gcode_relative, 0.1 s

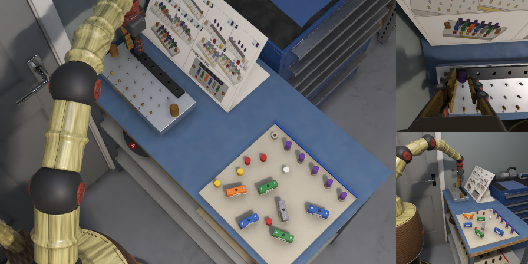R 588 526 82, 0 0 -100, 10 -100 0, 25. Camera 185 -400 1658, 22 33 -92, 80 -60 -3

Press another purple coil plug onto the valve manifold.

G4 P0
